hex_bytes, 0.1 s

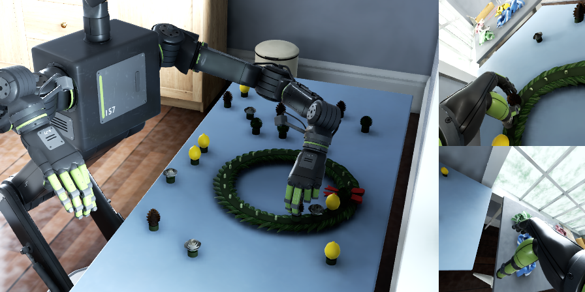R -267 699 1029, 0 100 0, 78 0 -63, 96, tips 15 -12 123, 21 106 124, 4 106 125, -13 107 122, -28 104 102. L 201 926 1331, -1 100 -1, 42 1 91, 25, tips 15 -27 124, 24 -67 125, 6 -68 125, -10 -42 56, -22 -42 51. Base. Camera 1775, 1 50 87, 100 -2 0

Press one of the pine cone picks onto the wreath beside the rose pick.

800800800800800800000800800800800800800800800800800800800800800800800800800800800800E3A800800800800800800800800800800800800800800800800800800
